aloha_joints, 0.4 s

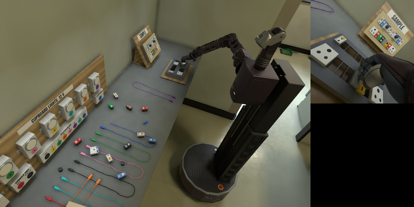R joints 20 92 -60 82 91 -12 10, 385 -560 69, 4 -1 -100, 96 -27 4, 6, tips 14 36 100, 20 58 106, 5 51 103, -8 33 49, -18 33 45. Torso joints 742. Base. Camera 571 952 1026, 1 -72 -70, -99 -10 10
[0.356, 1.601, -1.049, 1.423, 1.584, -0.213, 0.178, 0.07, 0.014, 0.036, 0.100, 0.020, 0.058, 0.106, 0.005, 0.051, 0.103, -0.008, 0.033, 0.049, -0.018, 0.033, 0.045, 0.742, 0.000, 0.000, 0.000]

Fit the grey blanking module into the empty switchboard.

[0.353, 1.631, -1.051, 1.459, 1.583, -0.231, 0.195, 0.13, 0.013, 0.027, 0.104, 0.019, 0.054, 0.105, 0.005, 0.053, 0.105, -0.008, 0.034, 0.050, -0.018, 0.034, 0.047, 0.741, 0.000, 0.000, 0.000]
